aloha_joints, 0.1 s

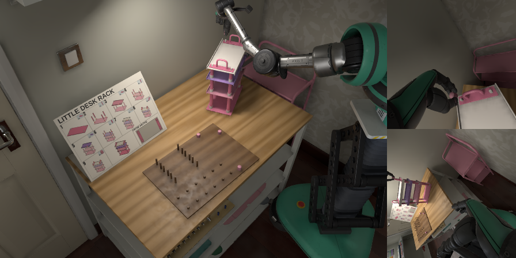R joints 8 55 -32 118 -81 56 -119, 306 -51 254, -49 86 -13, 64 26 -72, 96, tips 15 -12 123, 21 106 124, 4 106 125, -13 107 122, -28 104 102. L joints 38 52 3 63 59 -75 -31, 538 575 319, 5 0 -100, -99 12 -5, 9, tips 15 -33 124, 23 -56 125, 6 -58 125, -10 -43 56, -22 -42 51. Torso joints 380. Base. Camera -848 728 1152, 68 0 -74, -1 -100 -1
[0.661, 0.910, 0.055, 1.092, 1.038, -1.306, -0.541, 0.09, 0.015, -0.033, 0.124, 0.023, -0.056, 0.125, 0.006, -0.058, 0.125, -0.010, -0.043, 0.056, -0.022, -0.042, 0.051, 0.146, 0.953, -0.556, 2.065, -1.412, 0.985, -2.085, 1.00, 0.015, -0.012, 0.123, 0.021, 0.106, 0.124, 0.004, 0.106, 0.125, -0.013, 0.107, 0.122, -0.028, 0.104, 0.102, 0.380, 0.000, 0.000, 0.000]

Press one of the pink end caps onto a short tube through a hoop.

[0.643, 0.905, 0.062, 1.094, 1.039, -1.292, -0.543, 0.00, 0.016, -0.047, 0.120, 0.022, -0.049, 0.123, 0.006, -0.051, 0.123, -0.011, -0.043, 0.055, -0.021, -0.041, 0.051, 0.146, 0.952, -0.556, 2.064, -1.411, 0.985, -2.086, 1.00, 0.015, -0.012, 0.123, 0.021, 0.106, 0.124, 0.004, 0.106, 0.125, -0.013, 0.107, 0.122, -0.028, 0.104, 0.102, 0.380, 0.000, 0.000, 0.000]
